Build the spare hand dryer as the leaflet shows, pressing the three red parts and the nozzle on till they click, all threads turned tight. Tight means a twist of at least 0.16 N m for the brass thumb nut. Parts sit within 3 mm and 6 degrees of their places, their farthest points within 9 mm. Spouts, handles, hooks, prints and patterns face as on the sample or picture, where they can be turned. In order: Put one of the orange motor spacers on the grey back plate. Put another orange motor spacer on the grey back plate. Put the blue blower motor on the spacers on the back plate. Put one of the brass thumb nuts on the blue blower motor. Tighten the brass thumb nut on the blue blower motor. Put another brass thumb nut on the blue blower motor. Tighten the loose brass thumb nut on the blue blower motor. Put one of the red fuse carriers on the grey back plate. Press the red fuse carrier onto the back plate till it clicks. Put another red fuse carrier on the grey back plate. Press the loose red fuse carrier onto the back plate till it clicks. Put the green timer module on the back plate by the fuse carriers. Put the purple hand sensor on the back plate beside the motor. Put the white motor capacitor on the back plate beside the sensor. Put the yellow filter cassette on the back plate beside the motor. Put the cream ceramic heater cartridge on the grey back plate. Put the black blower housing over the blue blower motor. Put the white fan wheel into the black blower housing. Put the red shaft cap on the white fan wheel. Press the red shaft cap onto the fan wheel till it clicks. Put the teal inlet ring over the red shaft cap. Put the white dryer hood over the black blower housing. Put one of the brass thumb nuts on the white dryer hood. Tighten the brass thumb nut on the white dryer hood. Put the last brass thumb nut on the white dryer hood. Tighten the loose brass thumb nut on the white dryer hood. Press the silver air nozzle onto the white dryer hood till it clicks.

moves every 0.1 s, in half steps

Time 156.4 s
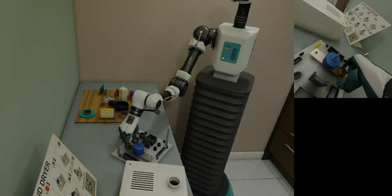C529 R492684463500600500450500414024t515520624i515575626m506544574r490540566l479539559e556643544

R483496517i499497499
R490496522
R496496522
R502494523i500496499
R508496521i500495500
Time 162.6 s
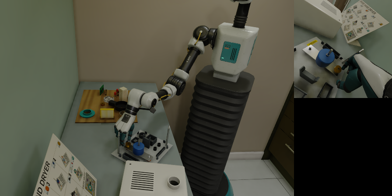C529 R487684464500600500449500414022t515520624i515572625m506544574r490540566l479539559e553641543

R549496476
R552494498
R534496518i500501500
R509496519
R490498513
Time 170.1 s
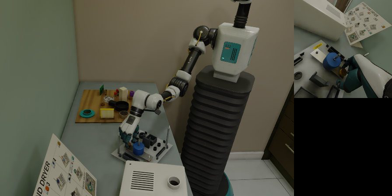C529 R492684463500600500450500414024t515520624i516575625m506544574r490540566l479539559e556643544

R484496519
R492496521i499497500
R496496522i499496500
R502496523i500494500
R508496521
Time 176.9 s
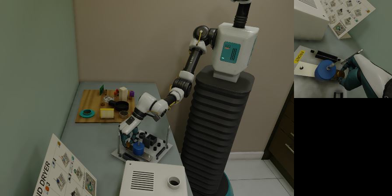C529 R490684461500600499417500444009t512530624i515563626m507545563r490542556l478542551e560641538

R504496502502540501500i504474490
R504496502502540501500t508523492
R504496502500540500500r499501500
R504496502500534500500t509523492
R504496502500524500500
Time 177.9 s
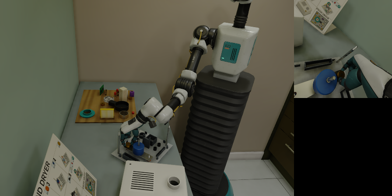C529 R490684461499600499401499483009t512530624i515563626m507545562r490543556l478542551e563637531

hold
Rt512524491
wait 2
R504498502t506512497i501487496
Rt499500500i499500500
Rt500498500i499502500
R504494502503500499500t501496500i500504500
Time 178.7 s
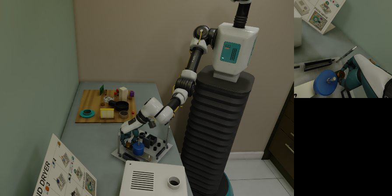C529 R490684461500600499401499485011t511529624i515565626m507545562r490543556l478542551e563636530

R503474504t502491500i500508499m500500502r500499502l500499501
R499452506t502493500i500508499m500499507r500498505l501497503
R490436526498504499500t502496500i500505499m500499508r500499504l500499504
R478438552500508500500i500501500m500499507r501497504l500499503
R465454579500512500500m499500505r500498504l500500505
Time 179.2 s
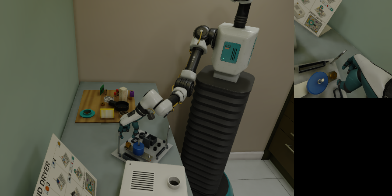C529 R488674466500600500401500488022t514521624i515574625m507544570r490541561l478540554e561638532

R456472594500516500500
R451486605500518500500t501500500i500499500m500500502r500500502l501499504
R453486606502520501500r500500502l501500502
R453488606502522501500m500500501
R454488604500524500500
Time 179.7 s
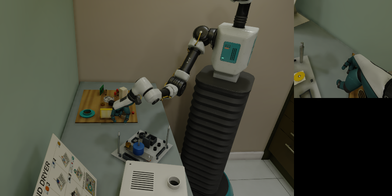C529 R476670491500600500400500503022t515521624i515573625m506543574r490539565l479539559e553644548

R454488604500524500500r500501501
R454486604502524501500
R454486604502524501500
R454488604501524498500
R453488606501524498500
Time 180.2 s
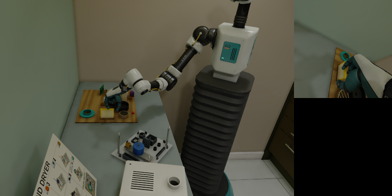C529 R464668517500600500403500524022t515521624i515573625m506543574r490540566l479539560e541644567

R453488606502524501500
R453488606502524501500
R454488604500522500500
R454488602500520500500
R455492601500518500500
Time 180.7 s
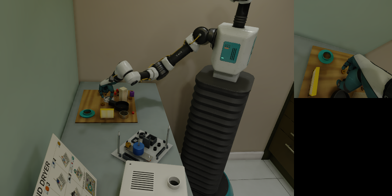C529 R451666543501600500409500542022t515521624i515573625m506543574r490540566l479539560e530636588

R461510588502516501500
R470530570502512501500
R484548543500508500500
R492554521500504500500
R500550504
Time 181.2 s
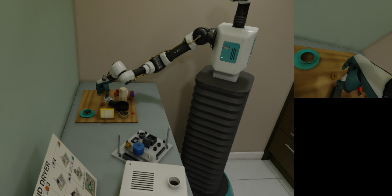C529 R444674558501600500414501551022t515521624i515573625m506543574r490540566l479539560e528632599

R502538501
R503518499
hold
R503498499
hold
hold
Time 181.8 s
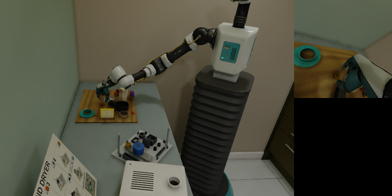C529 R444680558501600501414500551022t515521624i515573625m506543574r490540566l479539560e529634597

hold
hold
hold
R503496499
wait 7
R503506499499500502500
R500518500
R500528500
R500526500
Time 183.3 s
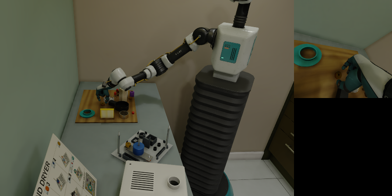C529 R444683558500600500414500551022t515521624i515573625m506543574r490540566l479539560e530636596

R503522499
R503516499
R503506499
hold
hold
Rt500504500i500496500
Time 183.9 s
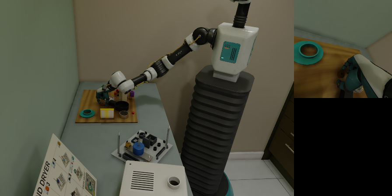C529 R444688558500600500414500551022t515521624i515573625m506543574r490540566l479539560e532637594

hold
R502498501i500496500
Rt500503500i500496500
Ri500496500
Rt500503500i500496500
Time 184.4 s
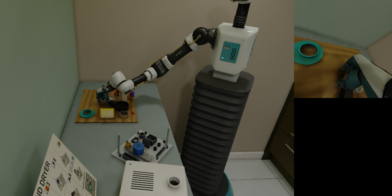C529 R444688558500600500414500551014t515526624i515567625m506543574r490540566l479539560e532637594

Rt500503500i500495500
Ri500495500
Rt500504499i500494498
Rt501512497i502488496m500500497r500500497l500500497
Rt502518495i503483494
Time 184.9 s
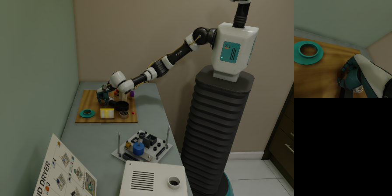C529 R444688558500600500414500551011t515527624i515564625m506544573r490540565l479539559e532637594

Ri502485495m500500497r500500497
Rt501518495i502484495m500500497r500500497l501501498
R503496499t501515496i502486496m500500497l501501498
Rt500509498i502491498m500500497r500500497l501501498
Rt499507498i501493498m500500497r500500497l500500498
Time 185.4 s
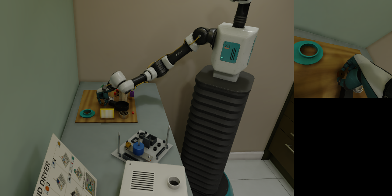C529 R444688558500600500414500551010t516528624i516564625m506544568r490540561l479540555e532637594

Rm500500497l500500498
Rm500500497r500501497l500500498
Rm500500497l500501498
hold
hold
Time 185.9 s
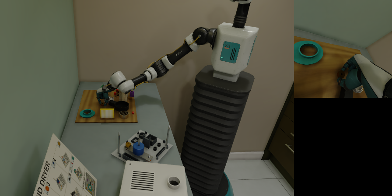C529 R444688558500600500414500551011t515528624i515564625m506544563r490542557l478541552e532637594

Rm500501499r499501499
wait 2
R503472499
R505444498
R518420486499492502500i501491498r500501499l500500499
R536418470500484500500i501492498
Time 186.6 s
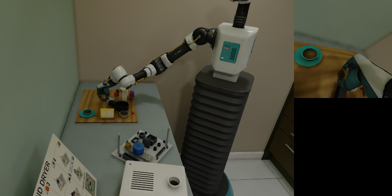C529 R446677556499600500412499548011t515528624i515564625m506545563r490542556l478542551e530634598

R560436447500474500500t501509498i502490497
R580460429500466500500t501511498i502488497
R592482417500456500500t501513497i502487496
R591486414500452500500t501515496i502485496
R589492414501448498500t501517495i502484495
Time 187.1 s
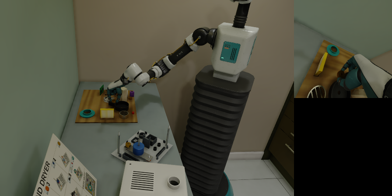C529 R465670538499600500401499516011t515528624i515564625m506545563r490543556l478541551e535639600

R586490410500446500500i503483494
R582490404500442500500t501519494i503481493
R574490402500440500500i503481494
R569490400500438500500
R566490396500436500500t500513496i502487496r500501500
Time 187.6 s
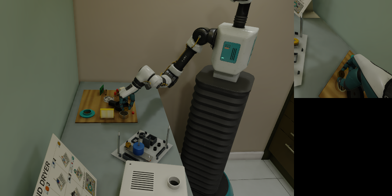C529 R484668514499600500406499466010t515529624i515564626m506545563r490543556l478541551e548650587

R565490398498438499500t500511498i502488497
R565490398498438499500t500508498i502491497
R566490396500438500500t500510498i502489497
R563490395500438500500t501513496i502487496
R560490391500438500500t500511497i501489497
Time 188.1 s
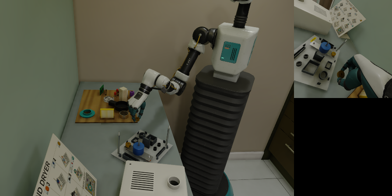C529 R500667488499600500436499423011t515528624i516564625m506545563r490543556l478541551e558653566

R552490389499440502500t500510497i501490497
R547488385497442501500t501511497i502488497
R541488384498446499500t501514496i502486496
R536488385500450500500t501515496i502485495
R535492386500454500500t501517495i503483494
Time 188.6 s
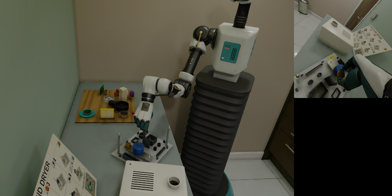C529 R510665460500600500479499402010t515529624i515563625m506545563r490543556l478541551e561645543

R532508398499462502500t501519494i503481493
R527526413497470501500
R519546445498480499500
R510554474500488500500i503482494
R503552493
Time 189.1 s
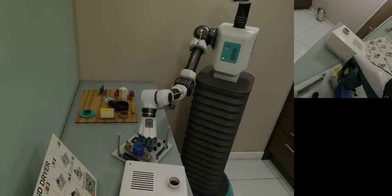C529 R515674444500600500499500400010t515529624i515563625m506545563r490543556l478541551e561636530

R502540501
R504522502t500513496i502487496
R504508502t500508498i501492498
hold
hold
hold
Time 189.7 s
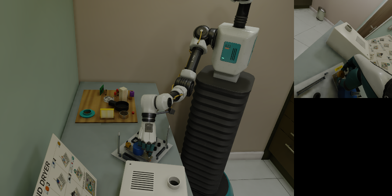C529 R515679443500600499499499400011t515528624i515564626m506545563r490543556l478541551e561636530

hold
hold
R501496503
hold
hold
R504496502
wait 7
R502498501498500499500
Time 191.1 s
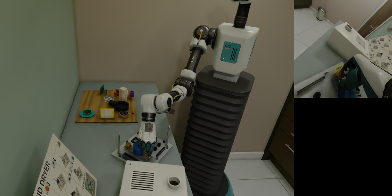C529 R515679444500600499499499400011t515528624i515564626m506545563r490543556l478541551e561636531

R504502502
R503506504498500499500
R504506502498500499500
R502506501
R502506501
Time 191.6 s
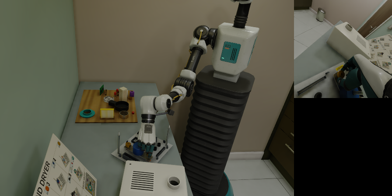C529 R515681444501600498499498400011t515528624i515564626m506545563r490543556l478541551e561637531

R502506501
R502504501
R502504501
R502506501
R502506501
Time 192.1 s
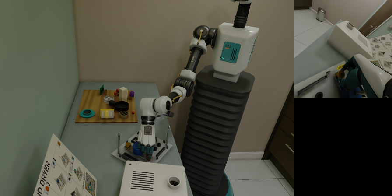C529 R515683444501600498499498400011t515528624i515564626m506545563r490543556l478541551e561637531

hold
R502496501t500511498i502489497
Rt499512497i502488496
hold
hold
Ri502489497
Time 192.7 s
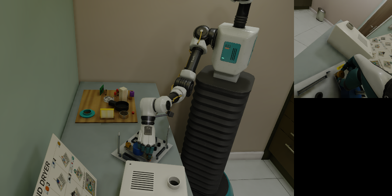C529 R515683444501600498499498400011t515528624i515563625m506545563r490543556l478541551e561637531

hold
R502498501t500508498i501493498
R504500502502500501500t500502500i500498500
Rt500498500i499501500
R505502503504500502500t500496500i500503500
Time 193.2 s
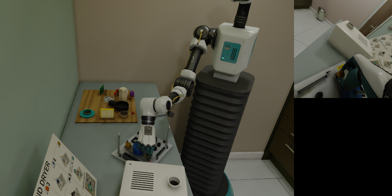C529 R515683444500600498499498400012t515527624i515565626m506545563r490543556l478541551e561637531

R509502504t500493500i500507500m500500501r500499501l500500501
R522500506t500493500i500509499m500499505r500498504l500499504
R532496511t500496500i500506500m500500506r500499503l501497504
R534496527m500500506r500498506l501498505
R522496537m500500506r500499504l500500503
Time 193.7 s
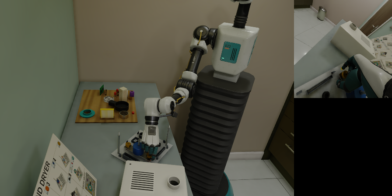C529 R519684446500600500499500400023t515520624i515574625m506544569r490541560l478539555e566641534

R505496531i500499500m500499505r500500504l500500503
R490496513r500500502
R486496496m500500502r500500502l501500502
R489498486r500500502l501500502
R486498482r500500502
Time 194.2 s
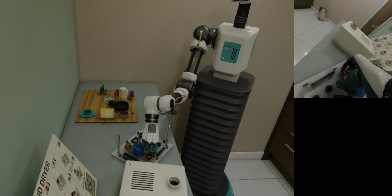C529 R519684449500600500499500400022t515520624i516572625m506544574r490541565l479539559e565642536

R483496485i498501500
R479496492i498501500
R481496498
R480498504
R483496503i499497499
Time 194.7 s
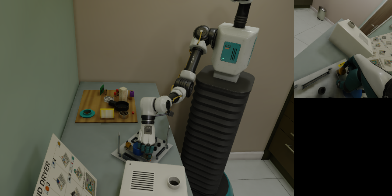C529 R514684447500600500499500400024t515520624i514576626m506544574r490541566l479539560e561639533

R487496494
R500496485i500496499
R526496486i501498500
R547496498i501500500
R552496522
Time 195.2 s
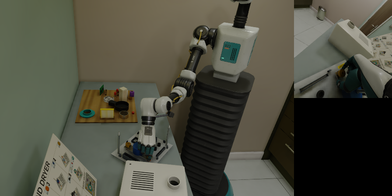C529 R516684445500600500499500400023t515520624i515573625m506544574r490541566l479539560e563638532

R536496537
R509496533
R491498514
R485498495
R490498484
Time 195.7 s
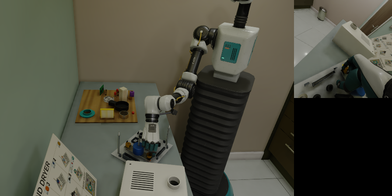C529 R519684450500600499499499400022t515520624i516572625m506544574r490541566l479539560e565642536

R488496483i499502501
R483496485
R479498492i498501501
R479496497
R480496504
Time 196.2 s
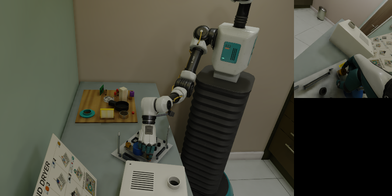C529 R515684447500600500499500400024t515520624i514576626m506544574r490541566l479539560e562639533

R483496503
R489496495i500496499
R502496486
R526494486
R548496496i501500500
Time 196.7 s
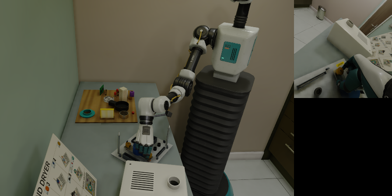C529 R513684445500600500499500400023t515520624i514573625m506544574r490541566l479539560e561637532

R550498521
R536496537
R509496533
R491496514
R485498495
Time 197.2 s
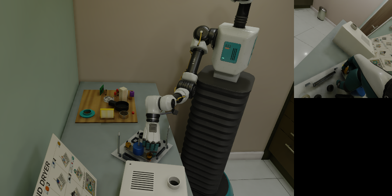C529 R519684450500600499499499400023t515520624i516573625m506544574r490541566l479539560e566643537

R490498484
R488498483
R484496488i498503500
R479496492
R479496497i498500500
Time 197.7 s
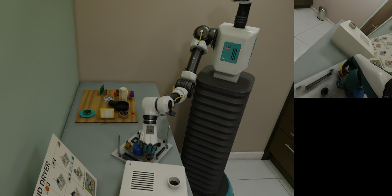C529 R516684447500600500499500400024t515520624i515575625m506544574r490541566l479539560e563639534

R481496502
R483496503i499498500
R487496494i500497500
R500496487i500496500
R526496486i501498500
